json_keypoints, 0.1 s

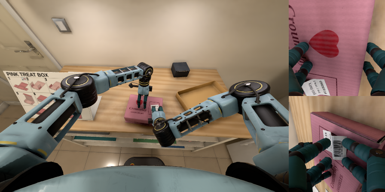R 387 -69 79, 72 2 -70, -69 -2 -72, 17, tips 19 -17 131, 19 16 131, -19 16 131, -19 -17 131. L 487 7 54, -24 4 -97, 96 -17 -24, 88, tips 18 52 131, 19 -52 130, -19 -51 130, -19 53 131. Base. Head 0 54. Camera 126 -1 617, 58 0 -81, 0 -100 0
{"right": {"points": [300.7, -71.4, 162.5, 399.8, -68.8, 92.3, 374.2, -69.4, 65.8], "thumb": [18.7, -17.0, 130.8], "index": [18.6, 16.1, 130.6], "middle": [-18.6, 16.2, 130.5], "ring": [-18.6, -17.1, 131.4]}, "left": {"points": [515.1, 2.0, 171.0, 538.5, -2.3, 41.6, 435.1, 15.5, 67.3], "thumb": [18.5, 52.0, 130.6], "index": [18.6, -52.2, 130.4], "middle": [-18.6, -51.3, 130.1], "ring": [-18.6, 53.1, 131.3]}, "base": [0.0, 0.0, 0.000], "head": [0.001, 0.950]}

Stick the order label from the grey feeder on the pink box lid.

{"right": {"points": [304.7, -70.9, 161.9, 404.2, -68.3, 92.3, 377.9, -69.0, 65.0], "thumb": [18.7, -16.6, 131.0], "index": [18.6, 16.8, 131.6], "middle": [-18.6, 18.1, 131.0], "ring": [-18.6, -17.1, 131.0]}, "left": {"points": [510.4, 2.0, 163.0, 535.8, -2.4, 34.8, 435.6, 15.1, 56.5], "thumb": [18.4, 50.1, 131.0], "index": [18.6, -49.1, 131.3], "middle": [-18.6, -48.7, 131.3], "ring": [-18.6, 50.5, 131.4]}, "base": [0.1, 0.0, 0.000]}
